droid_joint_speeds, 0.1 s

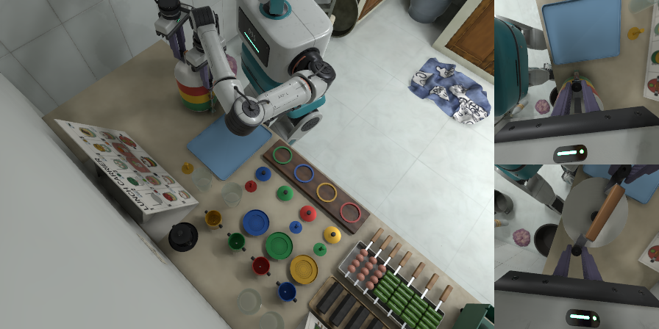R joints 132 43 -110 118 121 -86 127, 357 -163 187, 0 0 -100, 85 53 0, 25. L joints 104 15 -76 110 -71 101 -153, 318 11 187, 0 0 -100, 95 31 0, 25. Torso joints 278. Base. Camera 568 676 1045, -23 -34 -91, -88 48 4

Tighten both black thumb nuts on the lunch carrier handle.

[-0.02, 0.01, 0.02, 0.00, -0.01, -0.01, -0.05, 0.69, 0.02, -0.01, 0.00, -0.01, 0.01, 0.01, 0.07, 0.69, 0.000, 0.000, 0.000, 0.00]
